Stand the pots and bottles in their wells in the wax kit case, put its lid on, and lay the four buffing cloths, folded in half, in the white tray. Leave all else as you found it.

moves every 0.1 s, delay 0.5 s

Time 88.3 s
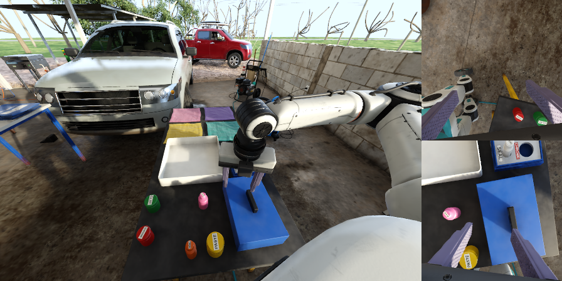C537 R520593320503599514598500481073e593525320 L397557246500600500452500588128e371523184 E471537

R483514478503504499500
R481515474504504499500e454497516
R480515472504504499500e448500515
R480515473504505499500e446503512
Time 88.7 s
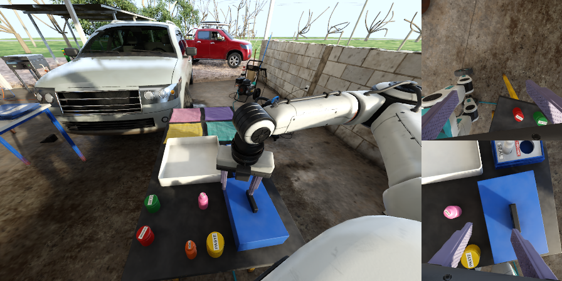C537 R517596317503599516598500478073e588525323 L397557246500600500452500588128e371523184 E471537

R482518474504505499500
R484520476503504499500
R488520481502502500500
R493521486
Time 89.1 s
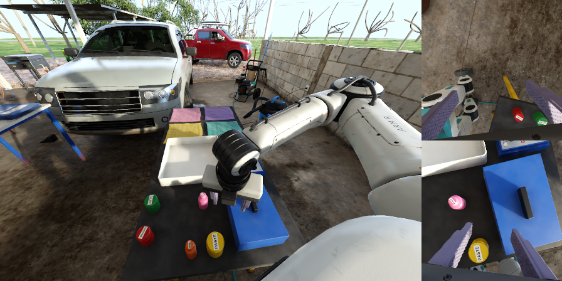C537 R508603304507597522596499472073e569525330 L397556246500600500452500588128e371523184 E471537

R496518490
R498513494
R499507497
hold
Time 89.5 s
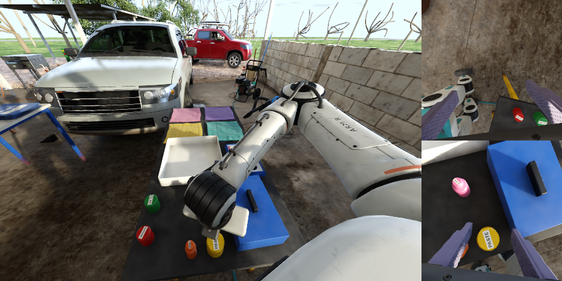C537 R503610296510596526594499467073e546529332 L397556246500600500452500588128e372523184 E471537

hold
hold
hold
R500503501
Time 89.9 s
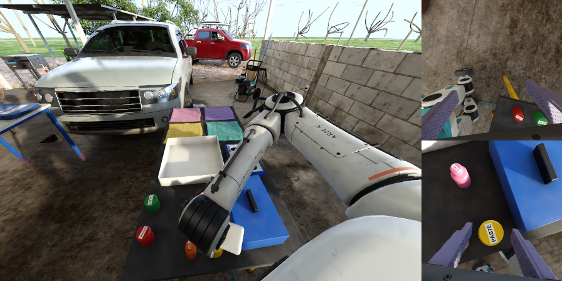C537 R501616292509596526594500467073e542534331 L397556246500600500452500588128e371523184 E471537

R500506501
R500510500
R500513499500500500497
R500517500
R500519500
